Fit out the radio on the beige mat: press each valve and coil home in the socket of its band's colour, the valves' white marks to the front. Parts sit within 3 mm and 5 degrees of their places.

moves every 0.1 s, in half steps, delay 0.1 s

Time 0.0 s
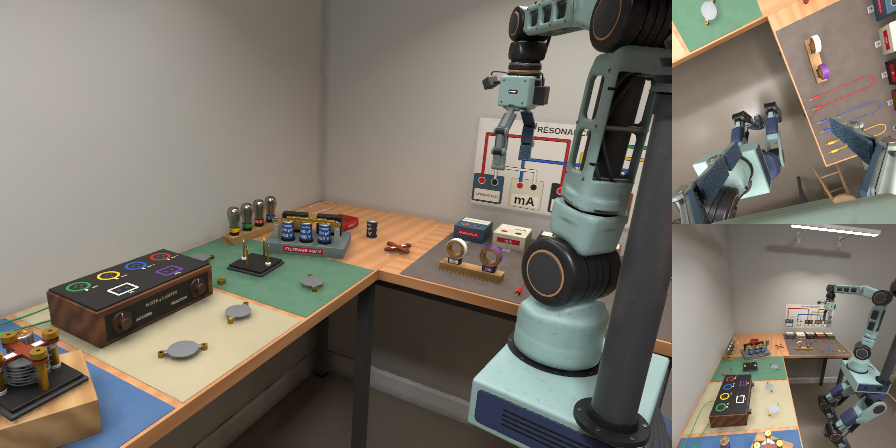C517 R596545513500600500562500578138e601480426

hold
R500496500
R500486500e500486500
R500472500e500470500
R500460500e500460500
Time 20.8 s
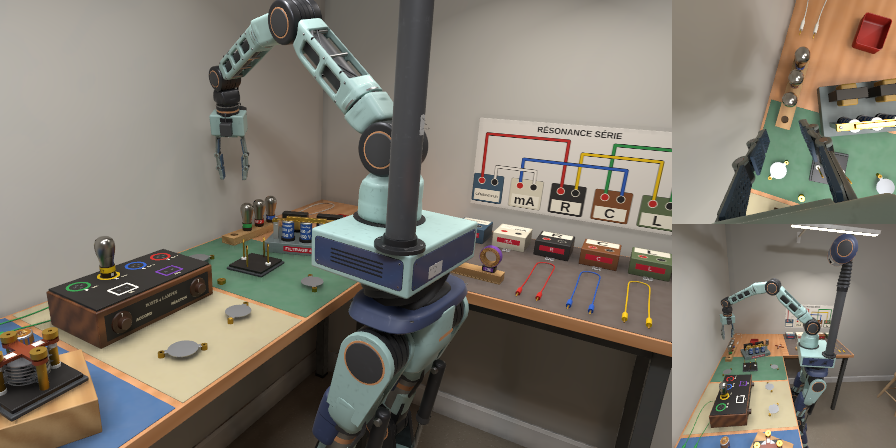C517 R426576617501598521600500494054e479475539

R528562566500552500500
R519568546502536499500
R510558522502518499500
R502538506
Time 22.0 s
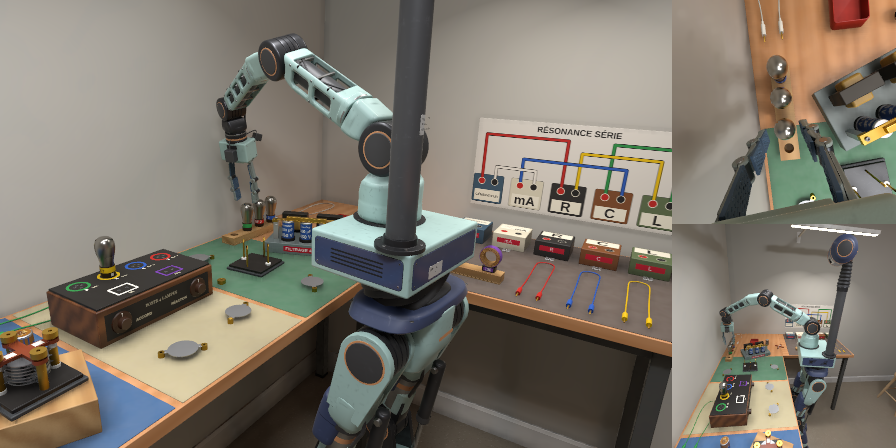C517 R431598630509598519592500461054e472494550

R500548500
R500538500
R500522500
hold
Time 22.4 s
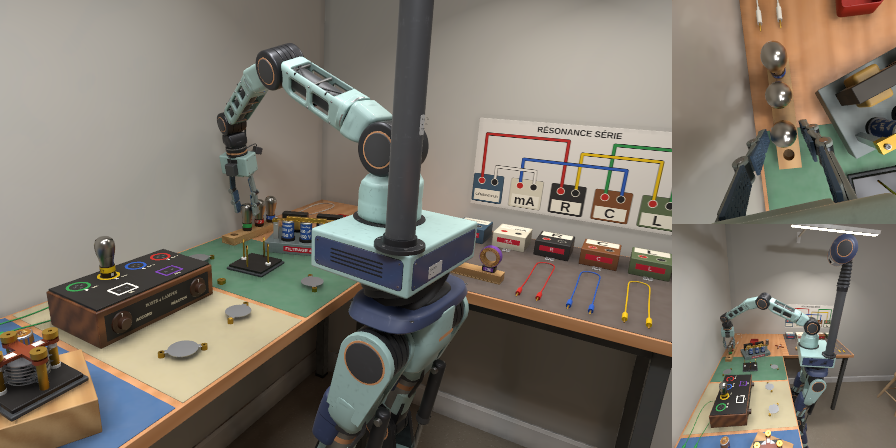C517 R432607630509598519592500460054e470499552

hold
R500500500500500500474
hold
hold
hold
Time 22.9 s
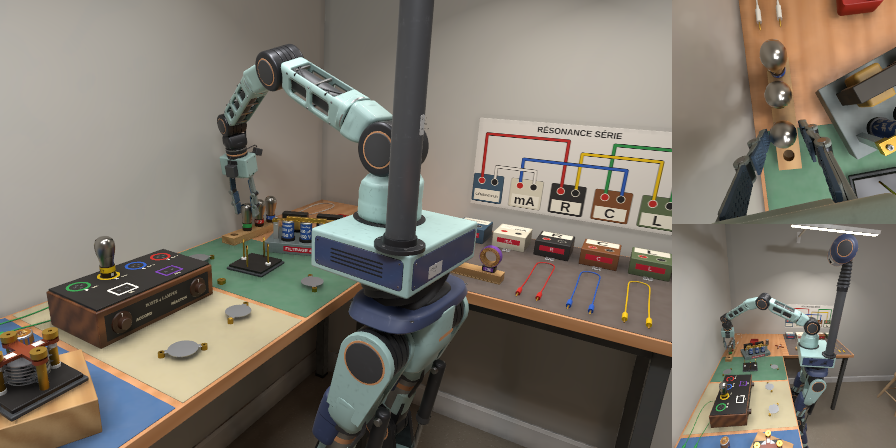C517 R432608630509598519592500460052e470499552

hold
hold
R500498500
R500490500
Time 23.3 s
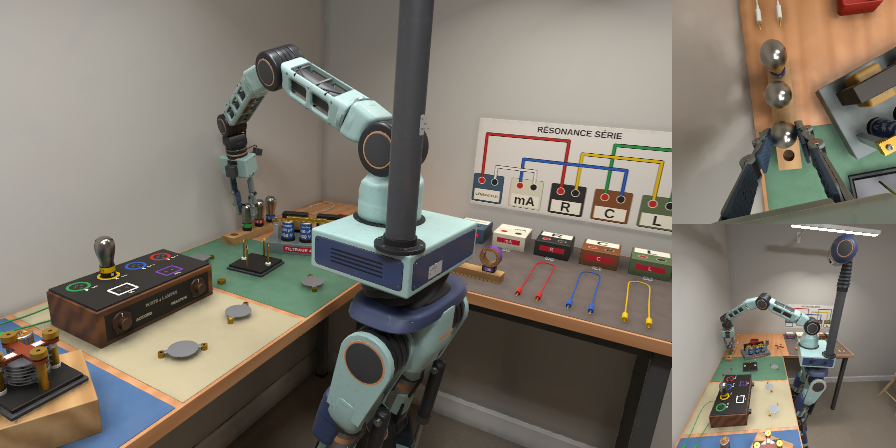C517 R432608630509598519592500460039e470499552

R500482500
R500472500
R500466500
R500468500
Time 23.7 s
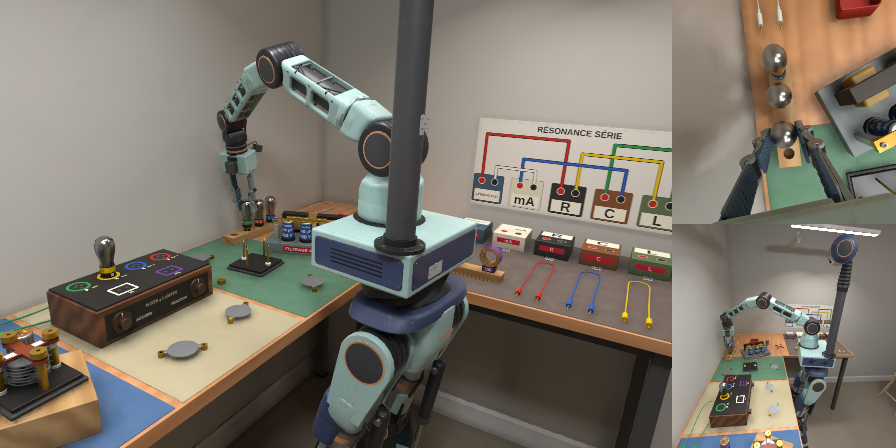C517 R432605630508598520592500460039e471497551

R500474500
R500486500
hold
hold
